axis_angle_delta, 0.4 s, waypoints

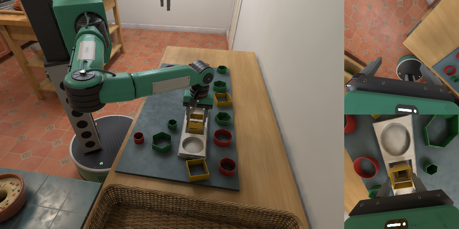R 373 -631 886, 0 0 -100, -84 54 0, 57. L 602 292 1080, 0 0 -100, 0 -100 0, 110. Base. Camera 42 -1161 1448, 29 69 -66, 92 -39 0

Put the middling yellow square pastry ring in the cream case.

right position: -0.1 0.0 -1.0; rotation: -0.48 -0.87 0.07 0.4; gripper: 5.2
left position: 0.0 0.0 0.0; rotation: -0.69 -0.72 -0.03 0.1
base: 0.0 0.0 0.0
